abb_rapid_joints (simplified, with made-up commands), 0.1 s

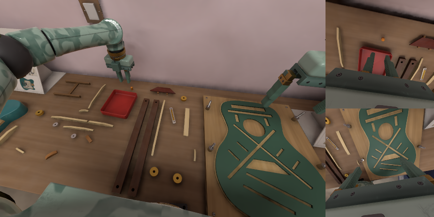R joints 116 61 -88 120 -117 126 -163, 394 -266 1120, 0 0 -100, 0 -100 0, 110. L joints 99 35 -101 66 125 -97 57, 596 278 957, -1 0 -100, -5 -100 0, 28. Torso joints 329. Base. Head 10 52. Camera 144 12 1358, 61 11 -79, 17 -98 0
T_ROB_R: MoveAbsJ [115.7,60.6,-88.0,120.4,-117.1,125.8,-162.8], v10, fine, tool0;
T_ROB_R: g_MoveTo 110.0;
T_ROB_L: MoveAbsJ [98.7,35.3,-101.5,66.4,125.3,-97.3,57.3], v10, fine, tool0;
T_ROB_L: g_MoveTo 28.2;
Set_torso [329.2];
Set_base [0.0,0.0,0.0];
Set_head [10.0,52.0];

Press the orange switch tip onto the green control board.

T_ROB_R: MoveAbsJ [115.7,60.7,-88.0,120.3,-117.1,125.8,-162.9], v20, fine, tool0;
T_ROB_L: MoveAbsJ [98.4,34.6,-101.4,65.3,125.3,-97.3,56.9], v50, fine, tool0;
T_ROB_L: g_MoveTo 24.2;
Set_head [9.9,52.0];
